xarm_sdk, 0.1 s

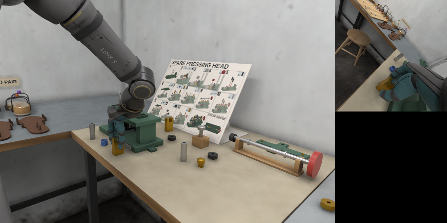R 455 205 856, 0 0 -100, -1 100 0, 27, tips 15 20 105, 18 59 106, 3 61 106. Base. Camera 164 -355 1117, 63 73 -25, 76 -65 3
arm.set_servo_cartesian([455.3, 204.6, 855.9, -179.8, 0.0, -179.7])
arm.set_gripper_position(290)
arm.move_thumb(15.5, 20.0, 105.0)
arm.move_index(17.6, 59.3, 105.9)
arm.move_middle(3.2, 60.7, 106.0)
base.move(0.0, 0.0, 0.0)

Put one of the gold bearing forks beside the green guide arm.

arm.set_servo_cartesian([455.4, 204.7, 856.0, -179.8, 0.0, -179.7])
arm.set_gripper_position(0)
arm.move_thumb(16.4, 29.2, 104.4)
arm.move_index(17.6, 51.8, 105.8)
arm.move_middle(3.2, 51.4, 105.4)
